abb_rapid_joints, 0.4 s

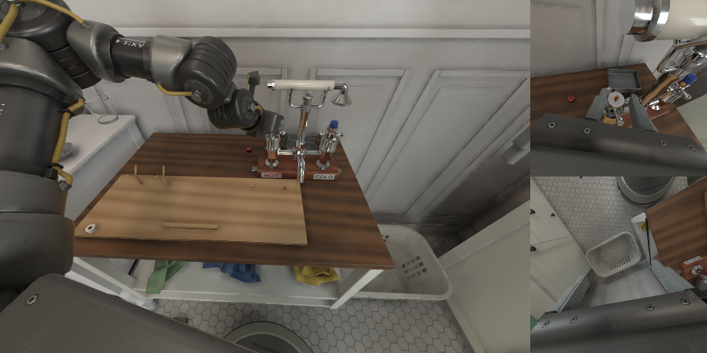R joints -27 147 43 96 -83 48 134, 473 -362 271, 0 1 -100, 0 100 1, 110. L joints 120 31 -106 121 -60 -33 -18, 620 135 185, 81 -21 -54, -25 -97 0, 38. Torso joints 579. Base. Head 16 44. Camera 129 21 458, 69 20 -70, 27 -96 0
T_ROB_R: MoveAbsJ [-26.9,146.5,43.5,96.3,-83.5,47.8,134.1], vmax, fine, tool0;
T_ROB_R: g_MoveTo 110.0;
T_ROB_L: MoveAbsJ [119.9,30.6,-106.3,120.6,-60.4,-33.4,-17.6], vmax, fine, tool0;
T_ROB_L: g_MoveTo 37.9;
Set_torso [578.6];
Set_base [0.0,0.0,0.0];
Set_head [16.0,44.2];

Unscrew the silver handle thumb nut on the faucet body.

T_ROB_R: MoveAbsJ [-27.0,146.6,43.4,96.1,-83.5,47.8,133.9], vmax, fine, tool0;
T_ROB_L: MoveAbsJ [109.3,47.1,-100.9,105.6,-31.4,8.1,-78.7], vmax, fine, tool0;
Set_base [0.1,0.0,0.0];
